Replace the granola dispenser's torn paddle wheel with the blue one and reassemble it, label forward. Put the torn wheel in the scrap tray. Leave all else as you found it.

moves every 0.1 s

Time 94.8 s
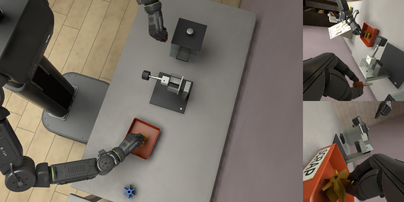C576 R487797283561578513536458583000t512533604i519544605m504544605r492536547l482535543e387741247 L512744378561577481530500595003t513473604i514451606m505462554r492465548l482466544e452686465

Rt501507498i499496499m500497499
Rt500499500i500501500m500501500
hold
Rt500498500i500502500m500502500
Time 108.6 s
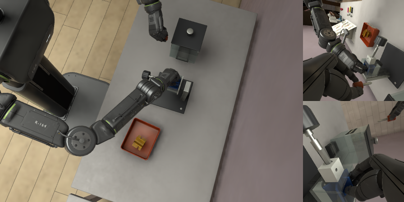C576 R523770341553584494527490596004t512531604i520547606m505547605r491534547l482535543e442715272 L512744378561577481530500595003t513473605i513451606m505462554r492465548l482466544e452686465

Rt500496500i500505500m500505500r500500503l500499503
hold
Rr500499506l500498505
Rl500500503
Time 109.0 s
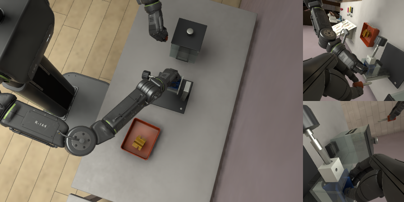C576 R523770341553584494527490596012t512527604i520551606m505552605r492534550l481534546e442715272 L512744378561577481530500595003t513473605i513451606m505462554r492465548l482466544e452686465

R498494500r500500502
R498483500r500500502l501500501
R494475501499501499500t500495500i500505500m500505500l500500501
R487472503499501498500t500489500i500511500m500510500
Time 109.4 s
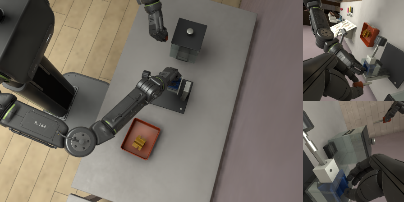C576 R523766341553584494527490596014t512526604i520553606m505553605r492534554l482534548e442714271 L512744378561577481530500595003t513473605i513451606m505462554r492465548l482466544e452686465

R478480507497501493500t501485500i500515500m500515500r500500502l500500501
R468491510494501486500t501482500i500518500m500517500
R462503512492502480500t500486500i500513500m500514500l501499501
R459509514491503477500
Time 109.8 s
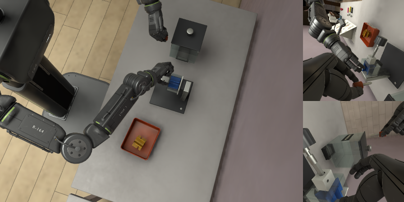C576 R515762344563577489527492596051t513508605i520572606m505571606r492534556l482533549e438719267 L512744378561577481530500595003t513473605i513451606m505462554r492465548l482466544e452686465

R458512514491503475500
R458513514491503474500
R458514514490503474500
R458515514490503474500e460546516
